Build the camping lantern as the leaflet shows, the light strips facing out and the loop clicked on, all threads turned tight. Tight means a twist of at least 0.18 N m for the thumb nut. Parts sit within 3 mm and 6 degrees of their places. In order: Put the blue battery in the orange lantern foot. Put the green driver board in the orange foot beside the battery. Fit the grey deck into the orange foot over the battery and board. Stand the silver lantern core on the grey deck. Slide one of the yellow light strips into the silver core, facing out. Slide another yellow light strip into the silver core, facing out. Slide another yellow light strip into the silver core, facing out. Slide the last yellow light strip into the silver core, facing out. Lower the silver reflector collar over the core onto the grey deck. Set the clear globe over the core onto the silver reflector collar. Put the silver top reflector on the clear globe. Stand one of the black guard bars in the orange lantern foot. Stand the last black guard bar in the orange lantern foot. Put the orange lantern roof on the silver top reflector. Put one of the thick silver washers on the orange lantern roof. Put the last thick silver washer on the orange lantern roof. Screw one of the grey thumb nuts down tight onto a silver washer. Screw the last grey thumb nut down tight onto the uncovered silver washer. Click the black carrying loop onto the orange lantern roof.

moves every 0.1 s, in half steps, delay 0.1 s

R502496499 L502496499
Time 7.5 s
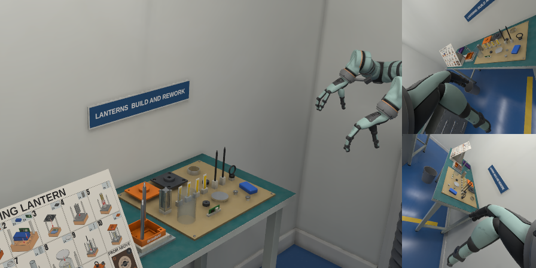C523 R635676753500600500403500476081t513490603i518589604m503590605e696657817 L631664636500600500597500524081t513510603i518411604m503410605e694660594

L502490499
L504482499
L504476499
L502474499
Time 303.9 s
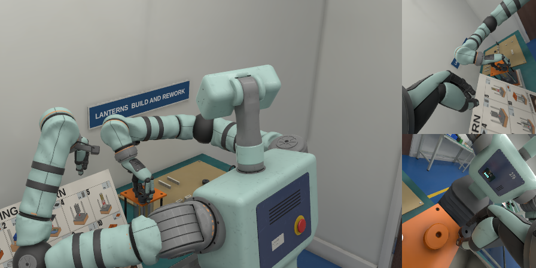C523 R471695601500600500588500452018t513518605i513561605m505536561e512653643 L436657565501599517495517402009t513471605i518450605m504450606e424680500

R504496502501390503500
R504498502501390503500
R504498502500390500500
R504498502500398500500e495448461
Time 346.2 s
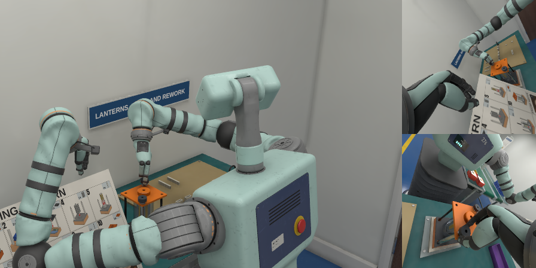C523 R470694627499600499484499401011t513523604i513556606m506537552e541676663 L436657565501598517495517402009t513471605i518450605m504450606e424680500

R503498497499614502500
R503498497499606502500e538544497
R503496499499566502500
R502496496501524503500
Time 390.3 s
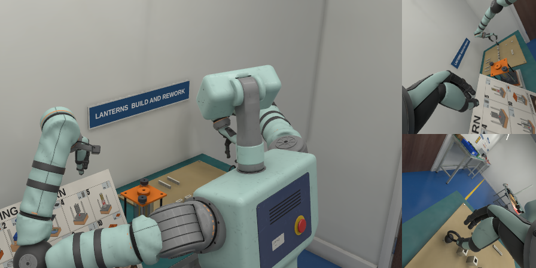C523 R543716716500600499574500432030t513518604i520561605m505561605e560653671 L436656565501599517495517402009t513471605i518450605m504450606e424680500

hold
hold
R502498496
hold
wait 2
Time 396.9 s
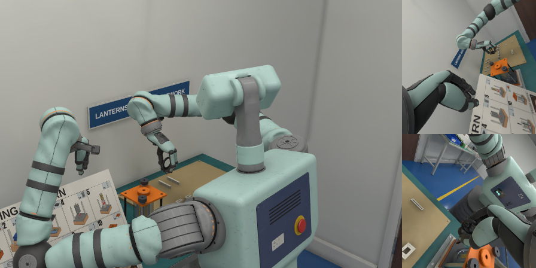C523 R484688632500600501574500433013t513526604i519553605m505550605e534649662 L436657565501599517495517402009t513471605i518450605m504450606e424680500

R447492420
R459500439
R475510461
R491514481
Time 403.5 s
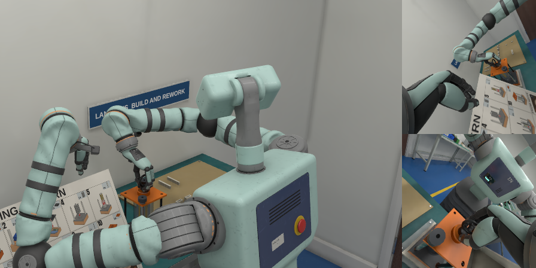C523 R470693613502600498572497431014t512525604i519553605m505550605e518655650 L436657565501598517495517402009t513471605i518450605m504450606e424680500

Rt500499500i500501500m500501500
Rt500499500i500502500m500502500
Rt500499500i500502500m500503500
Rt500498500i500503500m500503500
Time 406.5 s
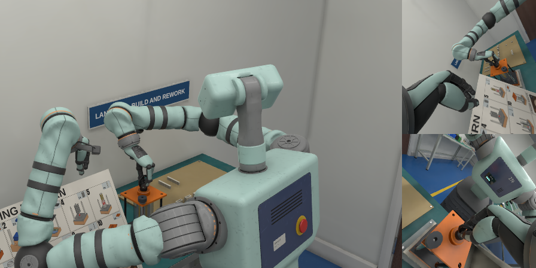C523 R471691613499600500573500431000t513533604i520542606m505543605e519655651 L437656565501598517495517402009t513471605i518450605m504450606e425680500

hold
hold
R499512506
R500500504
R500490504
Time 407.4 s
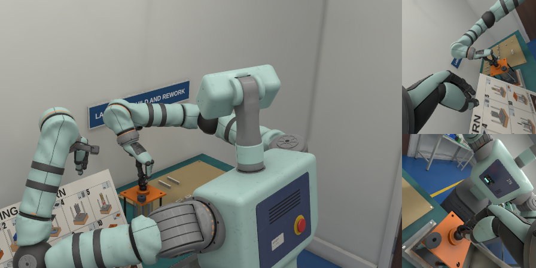C523 R470688614500600500573500431000t513535604i520541605m506541605e519652651 L436657565501599517495517402009t513471605i518450605m504450606e425680500

Rt501509497m499496498
Rt501510497i498494498m499495498
Rt501510496m500495497
Rt501511496i498492497m500494497
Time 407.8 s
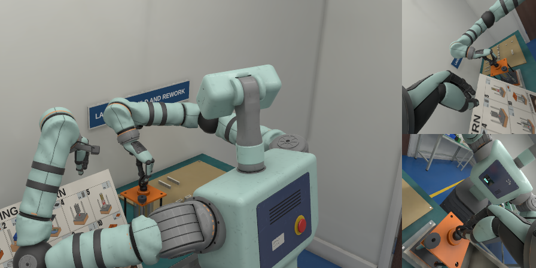C523 R470688614500600500573500431000t513536604i521541605m505540605e519652651 L436656565501598517495517402009t513471605i518450605m504450606e425680500

hold
Rt501512495i497492497
Rt501513495i496493497
Ri496492497m499494497
hold
Rt501510497i498494498m499496498
R503500499t500504499i499499499m499499499
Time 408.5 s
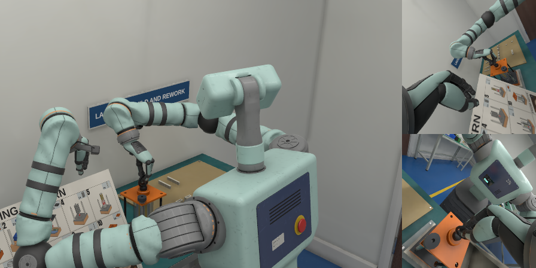C523 R470688614500600500573500431000t514535604i521540605m506539605e519652651 L436656565501598517495517402009t513471605i518450605m504450606e425680500

R503504499t499500500i500501500m500501500
Rt500499500i499501501m500502500
Rt500498500i500502501m500502500
Rt500498500i500503501m500503500
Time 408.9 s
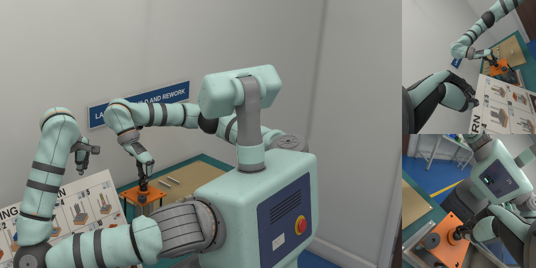C523 R471688613500600500573500431000t514533605i521542606m506541605e519652651 L436656565501598517495517402009t513471605i518450605m504450606e425680500

Rt499494500i499507500m500507500
R504498502t499489500i499514499m500513500
Rt499486500i500516499m500517500
Rt500490500i500512500m500512501
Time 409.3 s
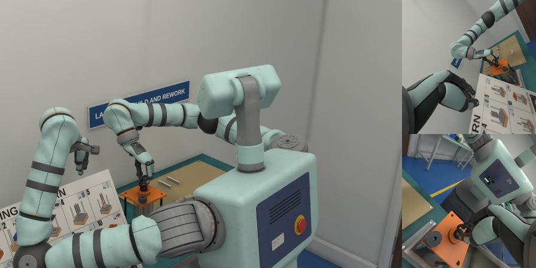C523 R470688614500600500573500431017t513524605i520554605m506553605e519653651 L436657565501598517495517402009t513471605i518450605m504450606e425680500

Rt500496500i500505500
hold
R503494499
R503480499
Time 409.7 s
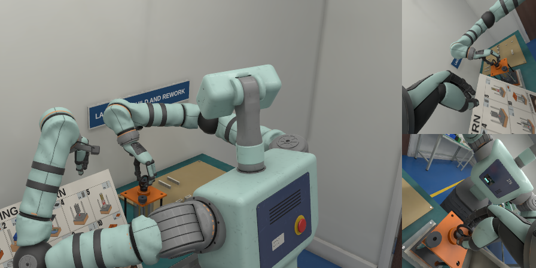C523 R470688614500600500573500431027t513520605i520559605m506559606e519652651 L436657565501598517495517402009t513471605i518450605m504450606e425680500

R504462500
R504450500
R508444501
R526438516
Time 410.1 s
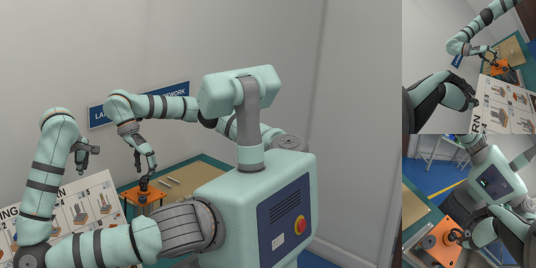C523 R471678614500600500573500431027t513520605i520559605m506559606e519646650 L436657565501598517495517402009t513471605i518450605m504450606e425680500

R547434533
R564440547
R578452556e575454539
R586462559e586452537
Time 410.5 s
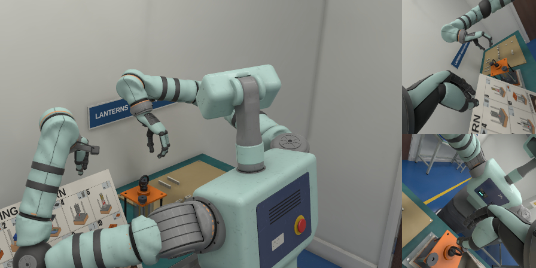C523 R483666623499600500573501431027t513520605i520559605m506559606e532636658 L436657565501598517495517402009t513471605i518450605m504450606e424680500

R585472561e586456528
R582482557
R574492551
R553502538
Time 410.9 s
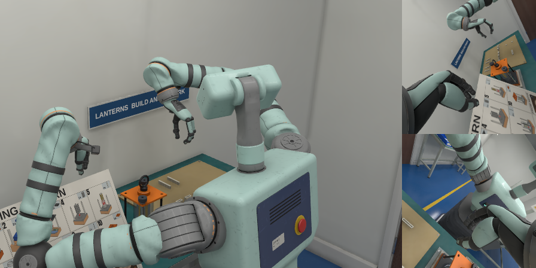C523 R500662636499600500573501431027t513520605i520559605m506559606e551629664 L436656565501598517495517402009t513471605i518450605m504450606e425680500

R534510523
R518512510
R507508503
R503502499
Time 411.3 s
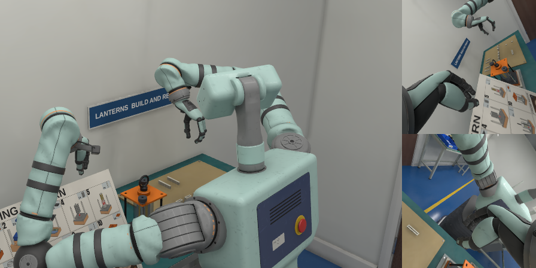C523 R505664640500600500573500431027t513520605i520559605m506559606e556630665 L436657565501599517495517402009t513471605i518450605m504450606e425680500

hold
hold
R503498499
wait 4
R502498496
hold
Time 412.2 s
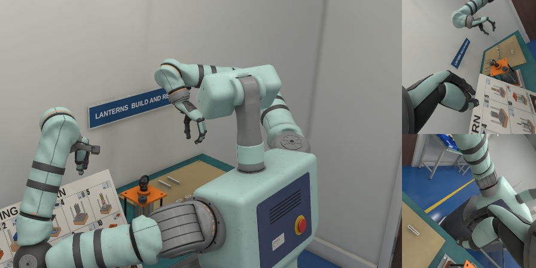C523 R505665640500600500573500431027t513520605i520559605m506559606e556630665 L436657565501599517495517402009t513471605i518450605m504450606e425680500

hold
R503498499
hold
hold
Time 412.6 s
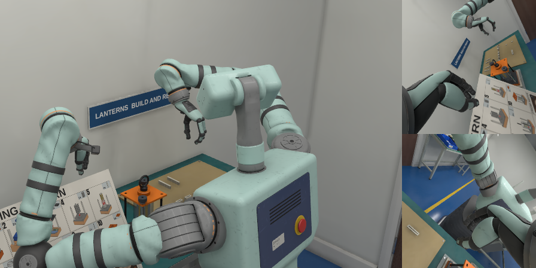C523 R505665639500600500573500431027t513520605i520559605m506559606e556630665 L436657565501599517495517402009t513471605i518450605m504450606e425680500

hold
hold
hold
hold
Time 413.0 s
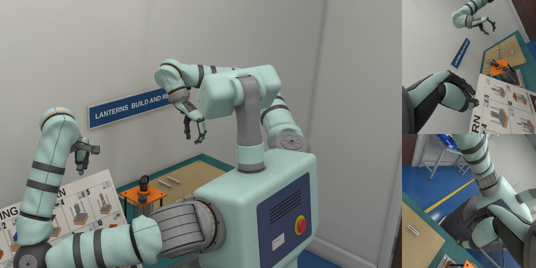C523 R505665639500600500573500431027t513520605i520559605m506559606e556630665 L436657565501599517495517402009t513471605i518450605m504450606e425680500

done
